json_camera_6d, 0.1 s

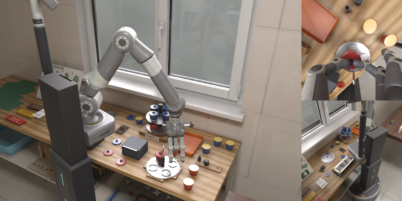R 125 256 1544, 0 88 48, 10 48 -87, 7, tips 0 -17 157, 30 95 177, 0 13 160, -30 95 176. Base. Camera 1098, 0 -88 -48
{"arm": {"position": [0.125, 0.256, 1.544], "rotation": [0.995, -0.049, 0.086, 0.098, 0.477, -0.873], "gripper": 0.007, "thumb": [0.000, -0.017, 0.157], "index": [0.030, 0.095, 0.177], "middle": [0.000, 0.013, 0.160], "ring": [-0.030, 0.095, 0.176]}, "base": [0.000, 0.000, 0.000]}

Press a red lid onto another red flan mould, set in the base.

{"arm": {"position": [0.125, 0.255, 1.544], "rotation": [0.995, -0.053, 0.084, 0.099, 0.475, -0.874], "gripper": 0.000, "thumb": [0.000, -0.003, 0.149], "index": [0.030, 0.095, 0.176], "middle": [0.000, -0.009, 0.145], "ring": [-0.030, 0.096, 0.175]}, "base": [0.000, 0.000, 0.000]}
